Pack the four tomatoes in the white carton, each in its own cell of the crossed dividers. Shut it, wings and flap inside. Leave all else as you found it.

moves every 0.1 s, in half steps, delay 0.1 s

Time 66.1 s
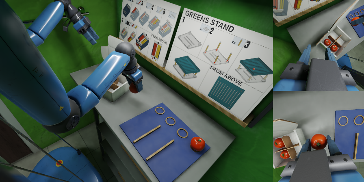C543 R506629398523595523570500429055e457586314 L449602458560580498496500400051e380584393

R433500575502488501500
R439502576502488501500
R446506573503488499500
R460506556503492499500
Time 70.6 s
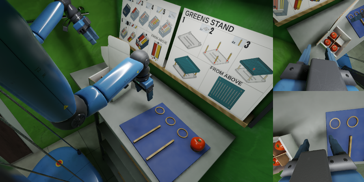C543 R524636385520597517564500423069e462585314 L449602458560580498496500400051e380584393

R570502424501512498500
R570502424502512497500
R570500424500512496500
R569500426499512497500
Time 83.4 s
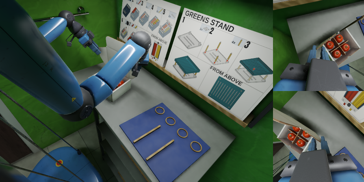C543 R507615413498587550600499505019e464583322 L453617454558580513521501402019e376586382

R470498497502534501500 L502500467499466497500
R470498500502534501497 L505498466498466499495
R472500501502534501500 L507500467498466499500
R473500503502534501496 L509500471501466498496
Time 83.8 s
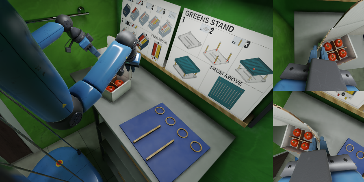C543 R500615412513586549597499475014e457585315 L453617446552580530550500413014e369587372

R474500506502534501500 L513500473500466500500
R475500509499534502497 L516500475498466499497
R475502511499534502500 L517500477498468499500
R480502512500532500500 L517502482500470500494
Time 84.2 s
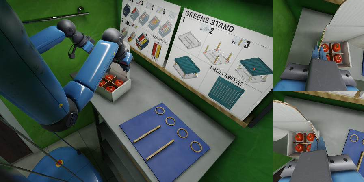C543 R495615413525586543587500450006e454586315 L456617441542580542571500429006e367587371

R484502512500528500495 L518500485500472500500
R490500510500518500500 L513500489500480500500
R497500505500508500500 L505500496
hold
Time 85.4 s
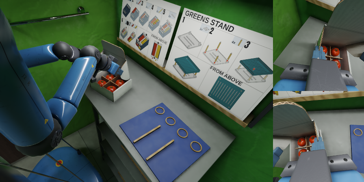C543 R488620409545568558578501438002e449587299 L455622433548559565581500441002e354586366

R488524484525500480500 L487528486525500480500
R487524486522502480500 L489526487521498482500
R491520488518500485500 L491522491518500485500
R494510494509500491500 L496514495509500491500
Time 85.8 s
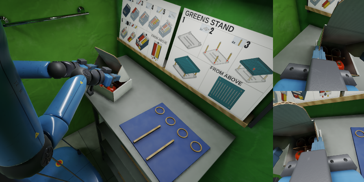C543 R485625406554548569578501438002e448586287 L453628431555537575580499441002e346584365

R498502499
L500502500
hold
R500500500500500500522
hold
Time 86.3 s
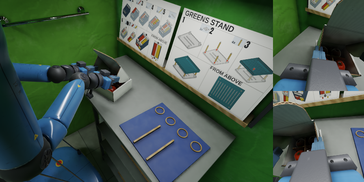C543 R485626405555545570578501438002e448586285 L452629430556534575580499440002e346584366

hold
hold
hold
hold
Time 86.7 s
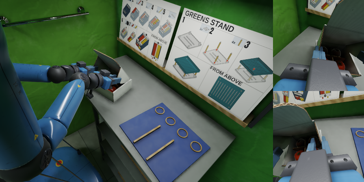C543 R485626405555545570578501438024e448586285 L452629430556533575580500440002e346584366

R498498499
R489490487
R482480471498500499500
R489466455493500496500
R507454442485500494500
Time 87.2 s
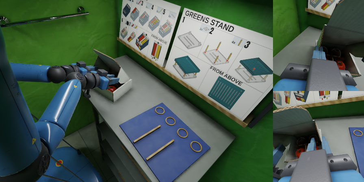C543 R482621399556546569578499438024e449585279 L452629430556533575580500440002e346584366

R537446445476498489500
R560444458470496483528
R559442485469490483500
R546436512470486483500
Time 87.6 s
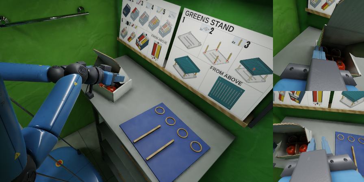C543 R491611390558552562579480442024e446583274 L452629430556533576580499440002e346584366

R532436534474482485500
R520438550476476486500
R508446555476474486500
R498454554476472489500
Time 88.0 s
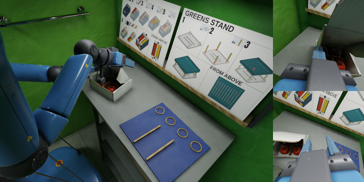C543 R498597399555558561584462461052e446586287 L452629430556534575580500440002e346584366

R488466551478470490500
R481474547481470489500
R474482543483470490500
R470488538484468491500
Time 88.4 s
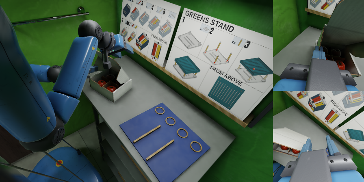C543 R494590409546564562586450488052e449587302 L452629430556534575580499440002e346584366

R466494536483468493500
R464496535483468493500
R463498534484468491500
R461500533484468491500
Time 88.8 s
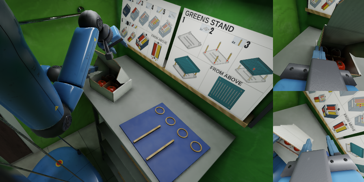C543 R485588418533569564581444519052e452586312 L452629430556534575580499440002e346584366

R460502531485468494500
R458502530485466494500
R458504530483466493500
R458504530483468493500
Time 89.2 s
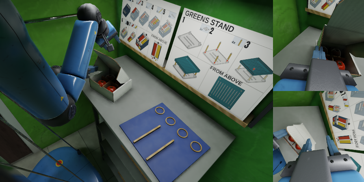C543 R476589425521576562569444546052e452585320 L452629430556534575580499440002e346584366

R458504527485468494500
R458506522487470495500
R460514505490478494500
R461526488492486498500
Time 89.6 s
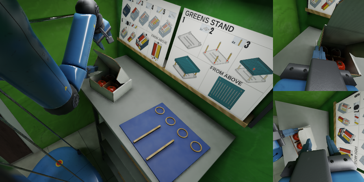C543 R468590429513581558555446563052e452583326 L452629430556534575580499440002e346584366

R466534474495492502500
R474540472494498503500
R482550479492500507500
R489558487492500507500
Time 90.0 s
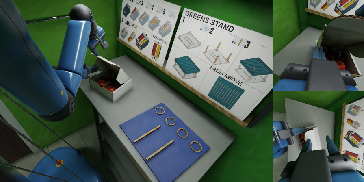C543 R461599423508584554553451569051e451585320 L452629430557533576580499440002e346584366

R501560498492500507500
R509558509492500507500
R515546518493502505500
R515530518495502504500
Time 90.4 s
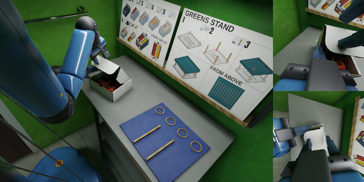C543 R461610424505587549555457572052e451585320 L452629430556533575580499440002e346584366

R503504502500500500500
R491480488505500496500
R488470484506500494500
R491468488505500496500
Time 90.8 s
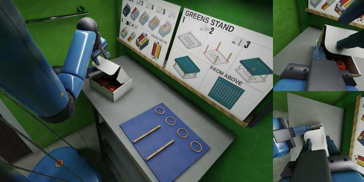C543 R461609424505587549555456571052e451585320 L452629430556533576580500440002e346584366

R494480494
R498494499
hold
hold
L500502500497500501518
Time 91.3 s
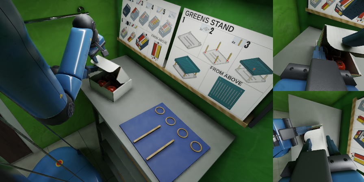C543 R460606423506586551554454571052e451585319 L452629430556534576580499440002e346584366

hold
hold
hold
hold
hold
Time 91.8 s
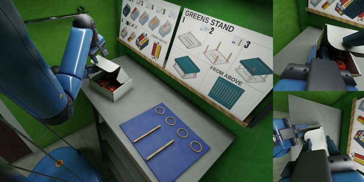C543 R460606423506586551554454571052e451585319 L452629430556534575580499441020e346584366

L497496494
L491490483500498500500
L482486471500496500500
L473484462
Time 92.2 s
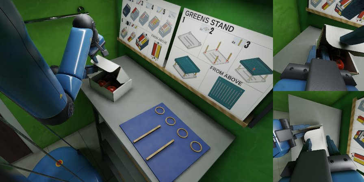C543 R460606423506586551554454571052e451585319 L451628428555535576581499441020e345584366

L471486475497498501480
L471496502494496506500
L466506529490490513500
L451510546483486518500
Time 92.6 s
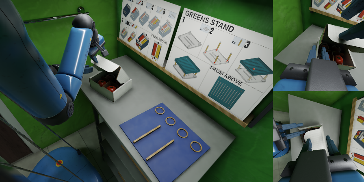C543 R460606423507586551554454571052e451585319 L444626425552539576583500444013e338582367

L460514560477488521500
L484516569472494521500
L518514574470504517500
L546516574470514513500
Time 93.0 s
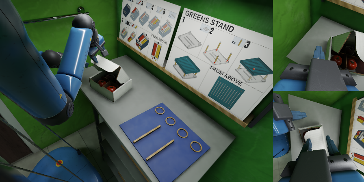C543 R460606423507586551554454571052e451585319 L438629439539560570586502449000e344583359

L564516570470520509500
L571516565469522506500
L573514554470524504500
L572514543471526502500
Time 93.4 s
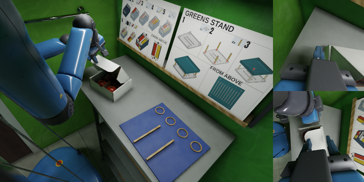C543 R460606423506586551554454571052e451585319 L452633455545576547578493437000e366587369

L569514529474526502500
L562514516475528500500
L558514503476530498500
L553514491478528495500
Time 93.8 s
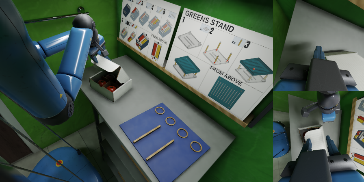C543 R460606423506586551554454571052e451585319 L467636461552583521563479425000e382585387

L550514480479528493500
L545514472479530493500
L541514468479530493500
L539516467479530493500
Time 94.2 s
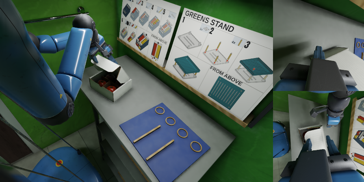C543 R460606423506586551554454571052e451585319 L478640456558581494543463417000e391580398

L532512467483526493500
L519508469488518493500
R502508501500498500500 L503504470493512496500
R508520507499496502500 L489502471
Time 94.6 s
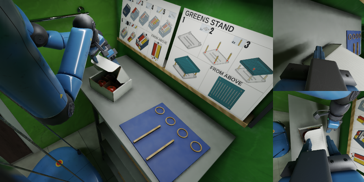C543 R460606423506586551554454571052e451585319 L484642449560576475526452416000e398575406

R510530510496496503500 L487500479
R512536511494498503500
R505542503499500502487 L498500499497500501500
R492550486508500493500
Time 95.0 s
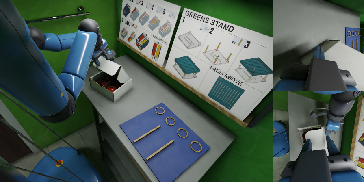C543 R462613425503587548553458573052e451585321 L482642445560576474525451416000e396577403

R482558474517500486500 L502500501500500500500
R478564470521500482500
R481562473521500482500
R486550483518500487500
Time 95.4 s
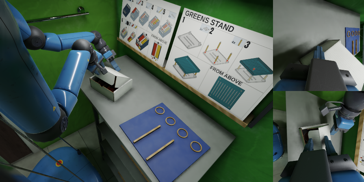C543 R459626420511580559549444567040e449587308 L482642446560576473525451417000e396577403

R493532492511500492500
R498514499504500497497
R500504500500500500509
R500502500500500500500
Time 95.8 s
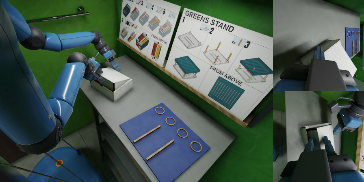C543 R457631418515575564546437563037e449587300 L482642446560576473525451417000e396577403

hold
hold
hold
hold
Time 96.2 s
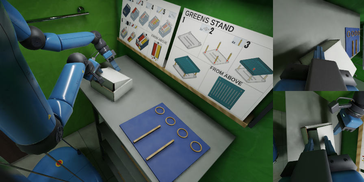C543 R457631418515575564546437563039e449587300 L482643446560576473525451417000e396577403

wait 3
R495502502495500504500
R488504500488500509500
R489508499481500514500
R491514495475500520500
